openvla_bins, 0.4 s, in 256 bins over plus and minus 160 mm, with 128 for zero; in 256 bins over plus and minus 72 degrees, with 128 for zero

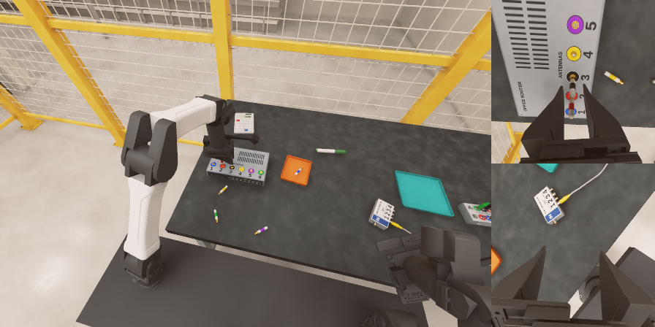R 423 219 481, 32 17 93, 28 92 -27, 75. L -53 -15 771, 0 61 79, -7 79 -61, 27. Camera 699, 0 -61 -79

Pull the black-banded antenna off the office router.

128 128 128 128 128 128 255 125 126 127 129 180 195 93
